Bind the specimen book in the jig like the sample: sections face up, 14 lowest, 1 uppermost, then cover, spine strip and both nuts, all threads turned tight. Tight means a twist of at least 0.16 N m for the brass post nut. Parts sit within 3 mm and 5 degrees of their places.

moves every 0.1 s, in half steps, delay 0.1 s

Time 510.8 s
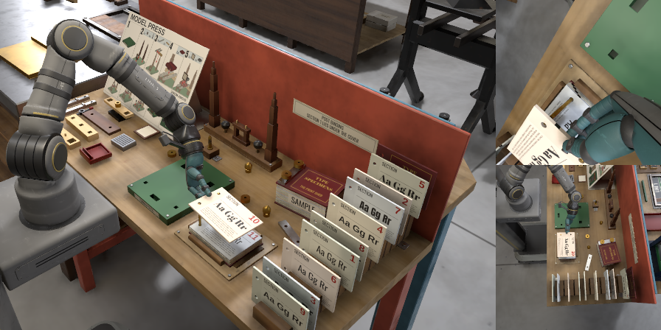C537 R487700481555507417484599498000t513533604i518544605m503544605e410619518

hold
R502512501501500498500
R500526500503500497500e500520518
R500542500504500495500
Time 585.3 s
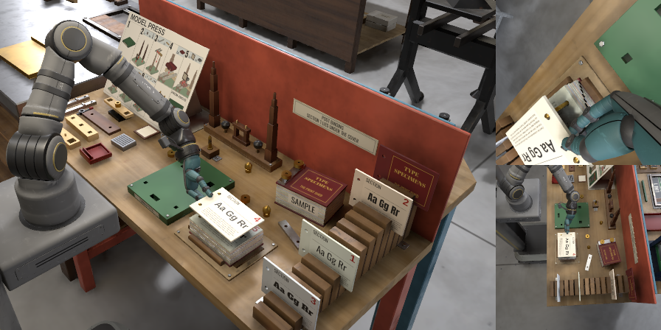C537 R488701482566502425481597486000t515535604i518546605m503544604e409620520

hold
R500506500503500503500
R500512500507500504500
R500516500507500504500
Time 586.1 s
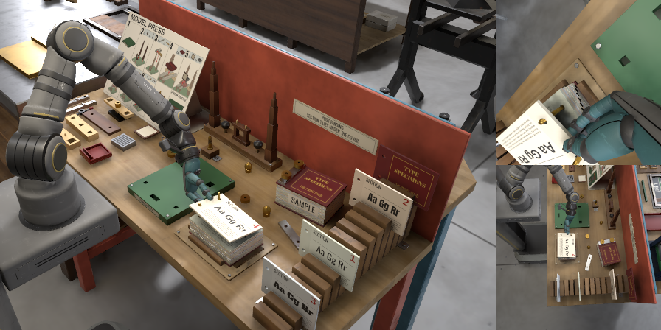C537 R488704482566507425478597489000t513534604i519545605m503545604e410620519

Ri497479489
hold
Rt500526487i498484492m501493497
Rt500509497i499494498m500498499
Rt500499500i501500500m500501500
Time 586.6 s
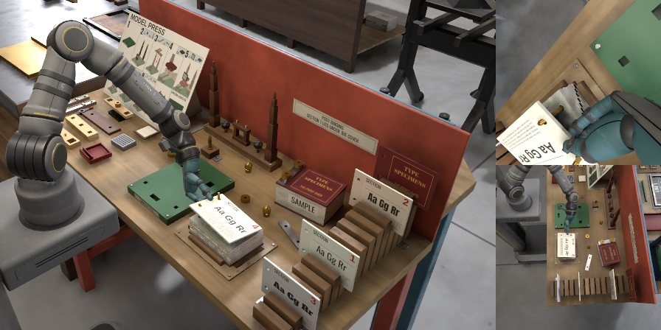C537 R487704482566507425479597490000t513534605i517545605m503545604e410620519

Ri501502500m500502500
Rt499499499m500503500
Rt499499499i500502499m500504500
Rt499498500i500503500m499506501
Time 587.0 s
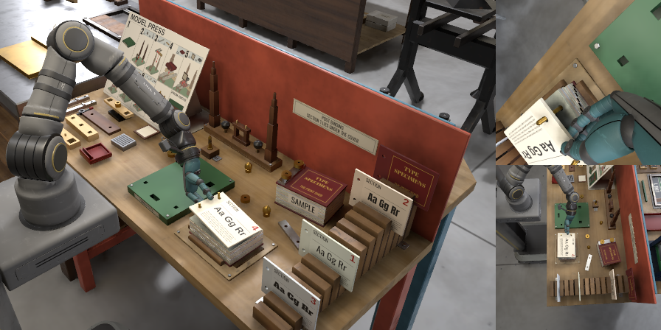C537 R488704482566507425478597490003t513531605i518547605m503545603e410620519

Rt499498500i501503500m499507502
Rt500499500m499508502
R499500502m499508502
R495500506i500499500m499509502
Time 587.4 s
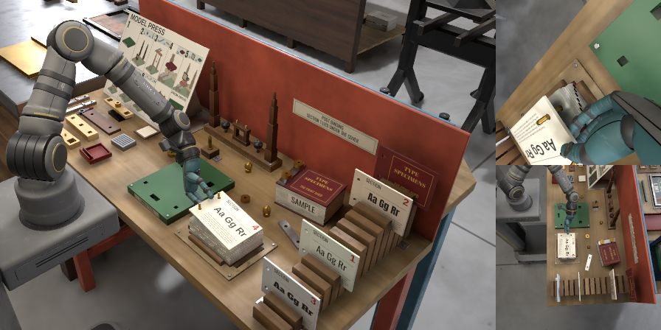C537 R488704482566507425478597490007t513529605i519550605m503547603e410620519

R490496512501500498500
R486486517504500495500m500503501
R487460515512502489500m500497500
R492438509520502483500m501495500
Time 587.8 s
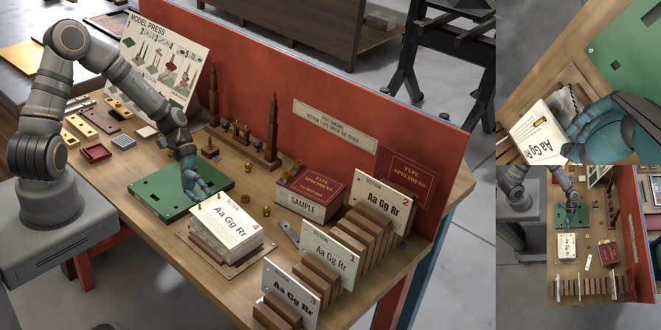C537 R485702485566507426480598492010t513529604i519550605m502555605e408619518

R505428494526502478500t500499500i499499500
R516436477530502473500i499500500e466452435
R532454459533504473500i499501500e481466448
R545472446534502471500
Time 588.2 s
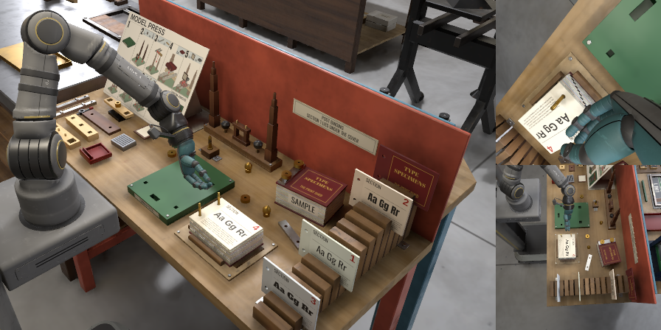C537 R487691483567510426494599509008t513529604i518549605m503550605e402610507

R553482437533502473500m500501500
R555486434533502473500
R554488436533502473500
R554488436534502471500
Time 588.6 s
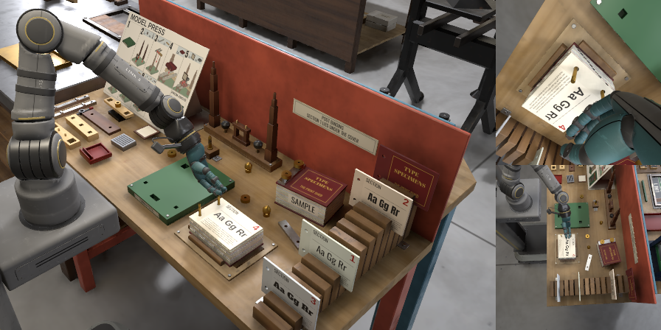C537 R496687472567515428511595530009t513528604i518550605m503550605e402607502

R554486436534502471500
R554486436534502471500
R550490437534500471500
R544498441534502471500
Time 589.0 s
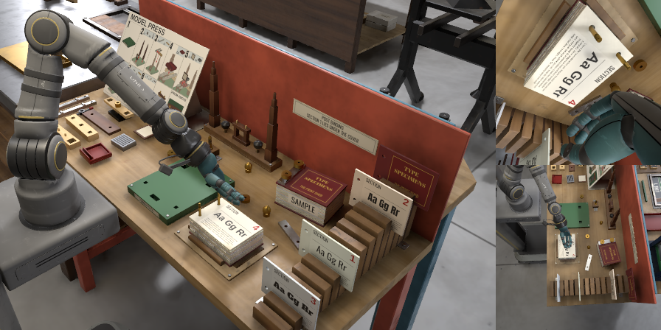C537 R505685460569518430528583549009t513528604i518550605m503551605e406608503

R534508447533502470500
R521518453533504470500
R510526456531504469500
R506530458531504469500
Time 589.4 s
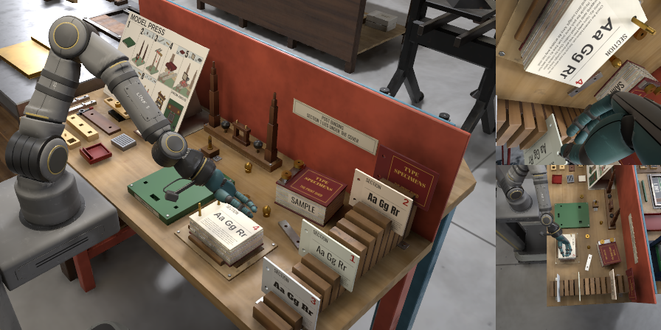C537 R511687451571520433543564564009t513528604i518550605m503551605e417613507

R505532460531504469500
R505532460532504472500
R505532460532504472500
R505532460533504470500
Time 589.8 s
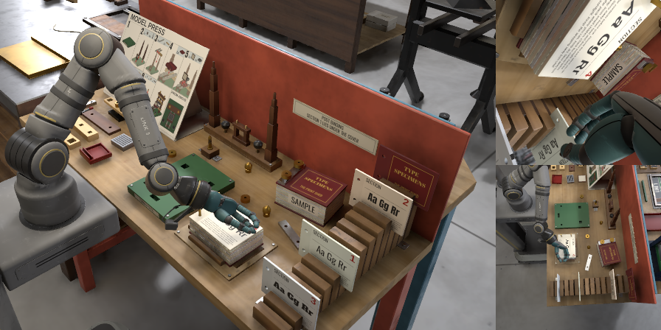C537 R512693443573519434555541573009t513528604i518550605m503551605e429619506

R505532460531504469500
R505532460531504469500
R506534461529504472500
R511534462526504475500
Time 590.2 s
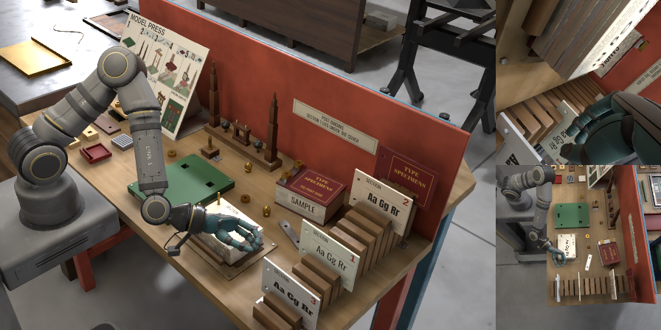C537 R512699436574518436563515577009t513528604i518550605m503551605e442627499

R518532463518502484500
R524528462511502491500
R525520466
R523512472
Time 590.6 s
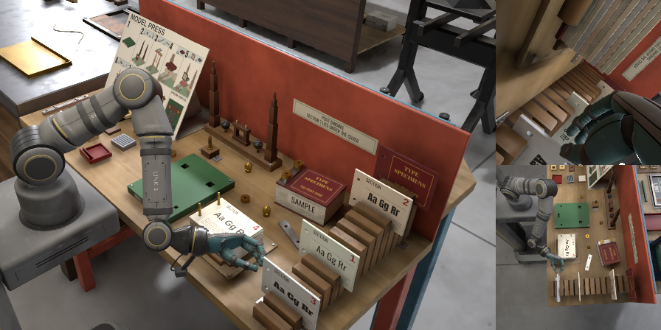C537 R516704429575517436565500576009t513528604i518550605m503551605e451635491

R517506483
R512500489
hold
hold
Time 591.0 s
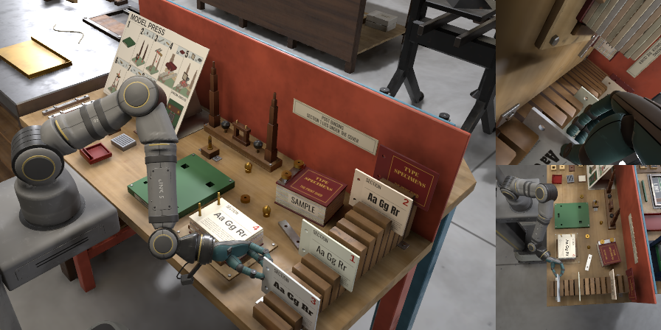C537 R519705426575517436565500576009t513528604i518550605m503551605e453638488

R502500501
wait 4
R499498502
hold
hold
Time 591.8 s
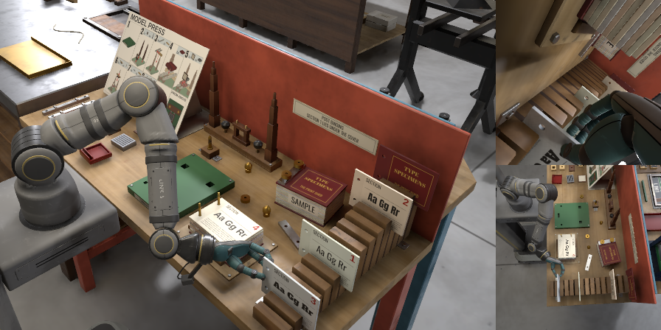C537 R519705426575517436565500576009t513528604i518550605m503551605e453638488

hold
Rt500503500i500498500m500498500
Rt500505500i500496500m500496500
Rm500496500
Rt500505500i500496500m500495500
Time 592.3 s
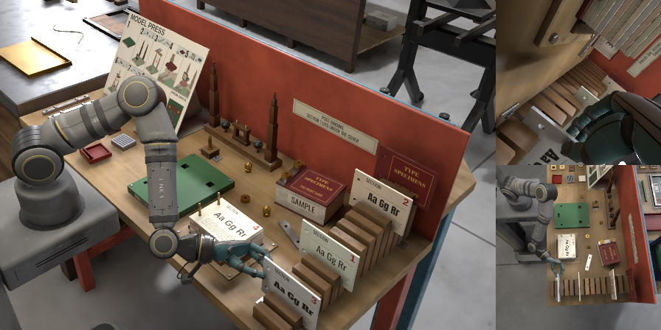C537 R519705426575517436565500576004t513531605i518548605m503548605e453638488

Rt500500499i500495500m500495500
Rt501507498i499496499m501498499
Rt502521491i499489495m501495497
Rt504532483i498482490m501492495
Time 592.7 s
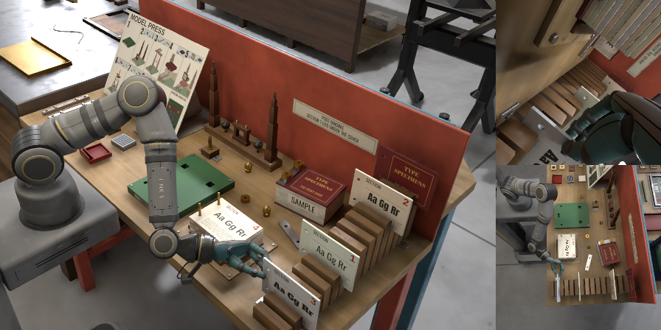C537 R519705426575517436565500576001t513532605i518545606m503545605e453638488

R500498500t505533480i498480488m500490494
R499488502t505533481i498479488m500488494
R496472505t505532481m501488493
R493444512
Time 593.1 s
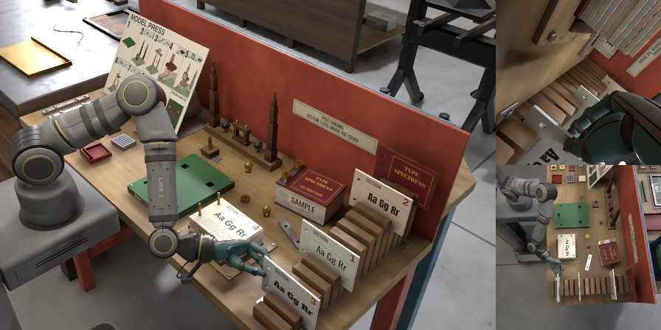C537 R519704426575517436565500576000t513535604i517545605m501545605e453638488

R489420517i499478488
R482406521496500505500
R479404525491500508500
R476412529482500516500e410424537
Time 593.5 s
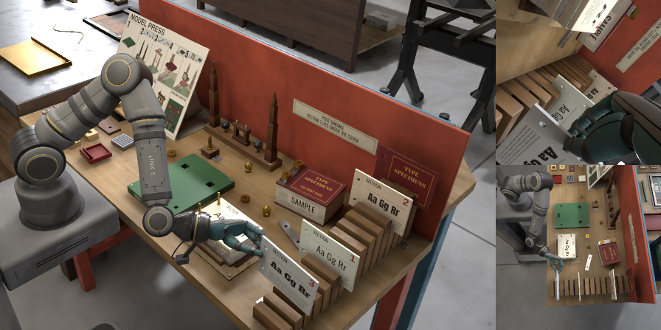C537 R516688430575518436565503576000t513535604i517545605m505546605e442623493

R474426531475500524500
R474450538470502530500
R475470542467504530500
R477490549466504531500
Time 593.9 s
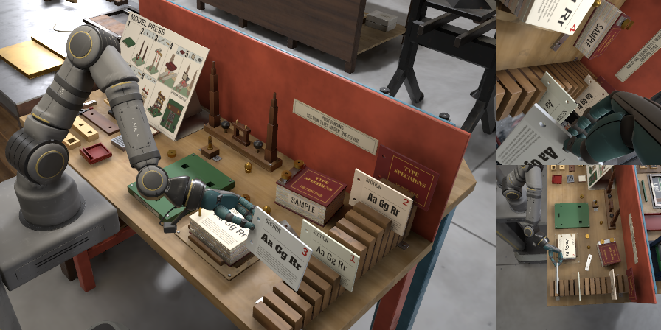C537 R511678435572519433563523574000t513535604i517545605m505546605e429614498

R478500555464504530500
R478506557466504529500
R478508557466504529500
R478508557466506529500
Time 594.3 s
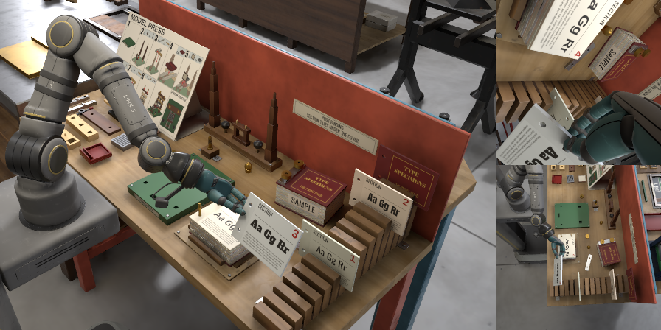C537 R507678444567516427558550565000t513535604i517545605m505546605e416613507

R478508557464506530500
R477510556464506530500
R478510555467504530500
R475512555469502531500
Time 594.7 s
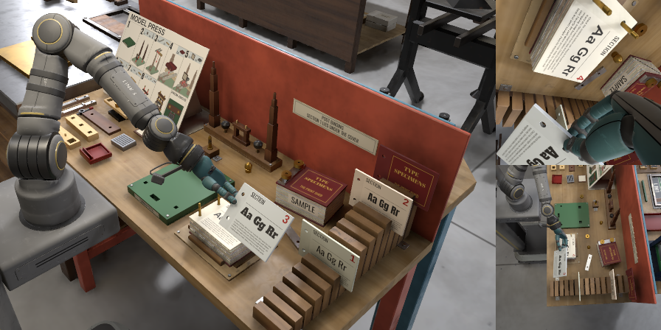C537 R502680454562512422548573549000t513535604i517545605m505546605e405615514

R474514556469500534500
R472514555471500535500
R471514557471500535500
R471514557471500535500
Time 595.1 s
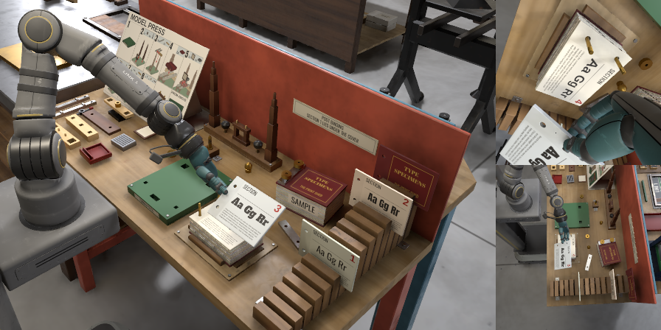C537 R497682464559509420531589534000t513535604i517545605m505546605e400611510

R471516557471500535500
R471516557472500537500
R472518555473500535500
R475524549474500531500
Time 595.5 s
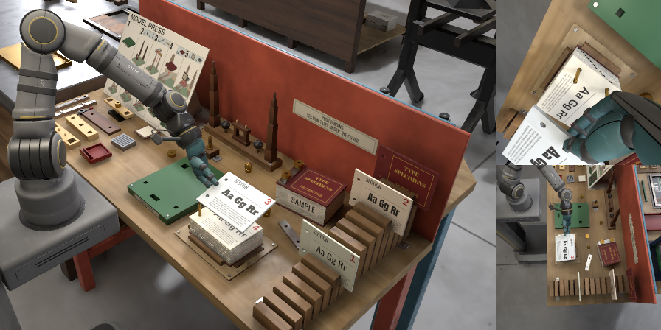C537 R492685475558508419510598516000t513535604i517545605m505545605e401609506

R478532542477500528500
R487544528485500518500
R493552515
R499548504497500503500
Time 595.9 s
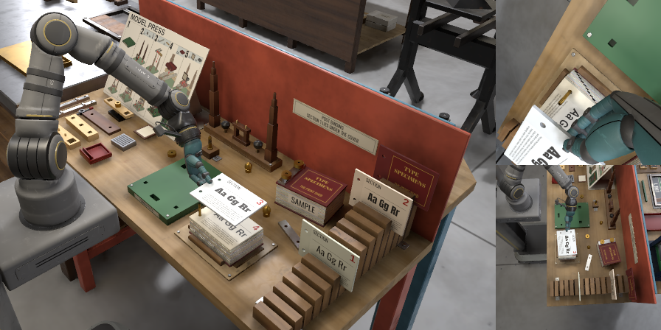C537 R488691482557506418495600503000t513535604i517545605m505545605e404612511

R498534499
R501518498
hold
hold
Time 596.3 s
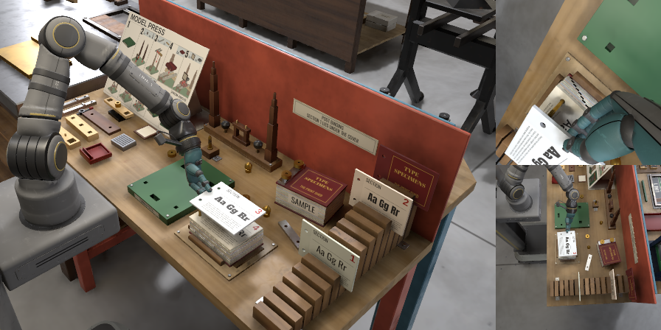C537 R488697482557506418494600503000t513535604i517545605m505545605e407616516

hold
R500500500502504501500
R500502500502510501500
R503508500500510503500
R504512498
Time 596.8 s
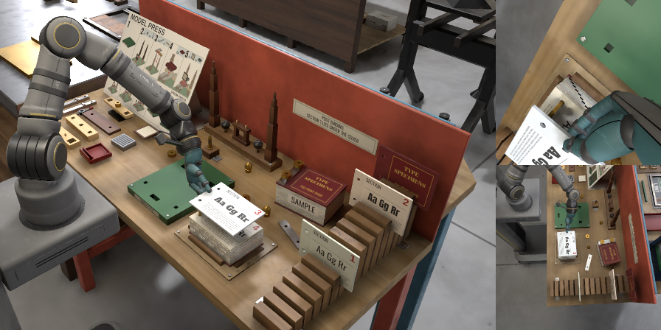C537 R487697482555507417494600504000t513535604i517545605m505545605e407617516

R503514500500504500500
R501512498
R500508500
hold
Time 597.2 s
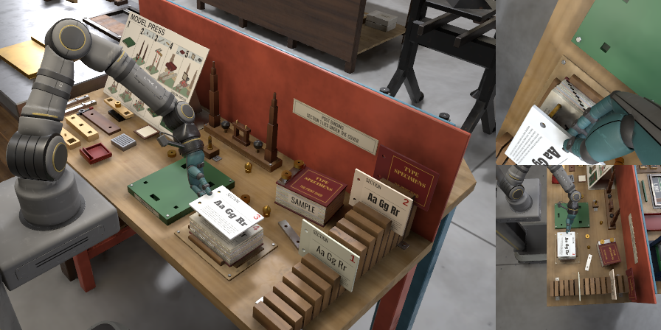C537 R488700482552507415493600504000t513535604i517545605m505545605e409619517

R500502500
hold
hold
R501504498505498504500
R503508500508498506500
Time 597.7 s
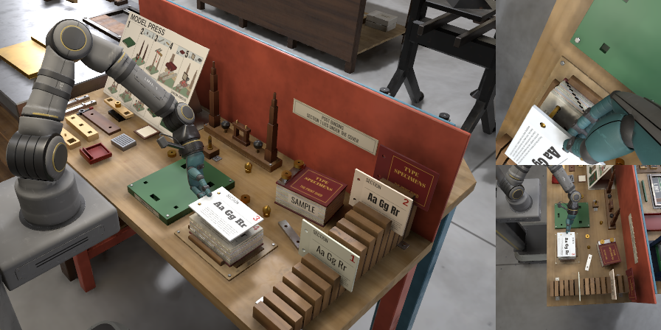C537 R487700482552507415494600504000t513535604i517545605m505545605e410619518

R501510498508500506500
R501510498503500505500
R501506498
hold
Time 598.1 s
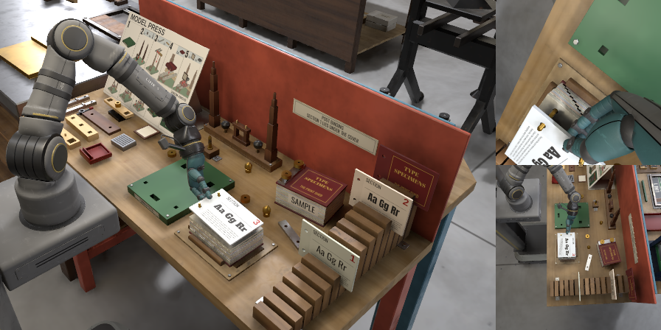C537 R487702482552512415490599508000t513535604i517545605m505545605e411618516

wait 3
R501500498
hold
hold
Rt502517493i500489495m499494497
Rt500501500i500499500m500499500
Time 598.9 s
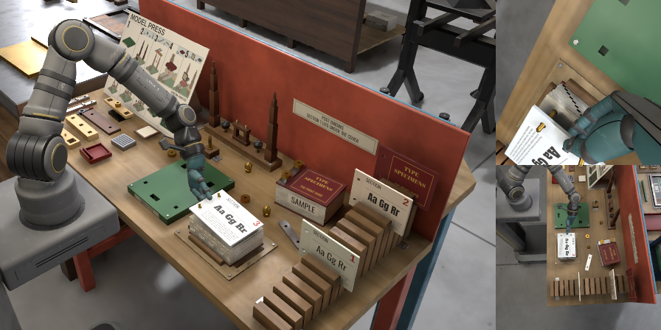C537 R488703482552512415489599508000t513534604i517545605m505545605e411618516

Rt500499500i499501500m500501500
Rt500499500i499502500m501502500
Rt500499499i499502499m501502499
Rt500498499i500503500m501503500
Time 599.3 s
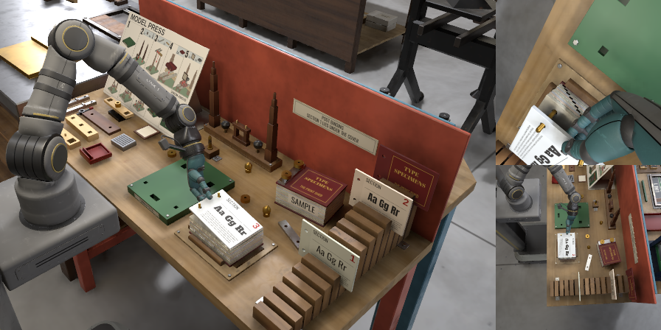C537 R488703482552512415489599508002t513532605i517547605m505547605e411618516

Rm500503500
Ri500501500m500504501
R500500500
R496502505m500504501
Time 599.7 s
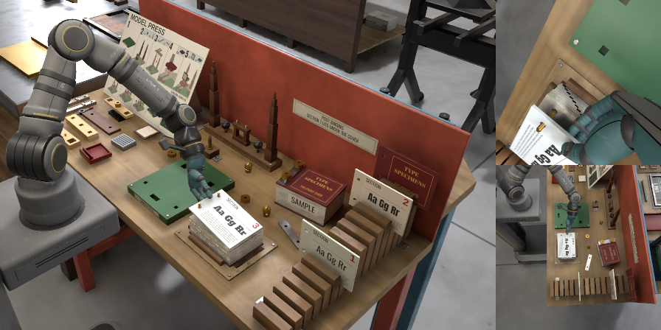C537 R488702482552512415489599508006t513530604i517549605m505548604e411618516

R491498511503500500500m500505501
R486492517504500498500
R486470517508500491500m500503501
R491444514514500483500m500498500
